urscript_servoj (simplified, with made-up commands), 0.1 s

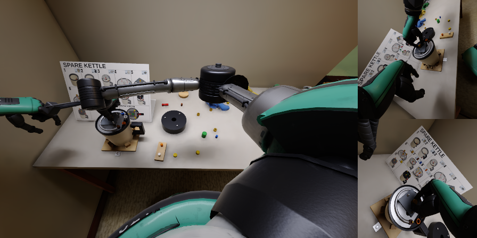R joints 75 22 -82 99 34 -88 83, 516 8 170, 4 -1 -100, 99 -13 4, 5, tips 16 32 125, 16 59 127, 7 45 63, -10 43 56, -22 42 51. L joints 68 46 -58 76 101 -78 -58, 545 202 198, 1 0 -100, -16 99 0, 22, tips 15 -21 124, 15 -73 125, 6 -43 74, -10 -40 66, -21 -39 60. Torso joints 316. Base. Head -32 48. Camera 91 -42 567, 52 -35 -77, -53 -85 3
right: servoj([1.3033, 0.3835, -1.4398, 1.7322, 0.5963, -1.5376, 1.4440])
right: rq_move(241)
right: set_thumb([0.016, 0.032, 0.125])
right: set_index([0.016, 0.059, 0.127])
right: set_middle([0.007, 0.045, 0.063])
right: set_ring([-0.010, 0.043, 0.056])
right: set_little([-0.022, 0.042, 0.051])
left: servoj([1.1809, 0.8024, -1.0084, 1.3326, 1.7542, -1.3528, -1.0159])
left: rq_move(197)
left: set_thumb([0.015, -0.021, 0.124])
left: set_index([0.015, -0.073, 0.125])
left: set_middle([0.006, -0.043, 0.074])
left: set_ring([-0.010, -0.040, 0.066])
left: set_little([-0.021, -0.039, 0.060])
set_torso([0.316])
set_base([0.000, 0.000, 0.0000])
set_head([-0.5582, 0.8385])

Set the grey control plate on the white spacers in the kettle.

right: servoj([1.3028, 0.3835, -1.4408, 1.7319, 0.5950, -1.5369, 1.4444])
right: rq_move(229)
right: set_thumb([0.016, 0.028, 0.125])
right: set_index([0.016, 0.061, 0.127])
right: set_ring([-0.010, 0.042, 0.056])
right: set_little([-0.021, 0.041, 0.052])
left: rq_move(196)
left: set_index([0.015, -0.071, 0.126])
left: set_ring([-0.010, -0.040, 0.065])
left: set_little([-0.022, -0.040, 0.059])
set_base([0.000, 0.000, 0.0002])
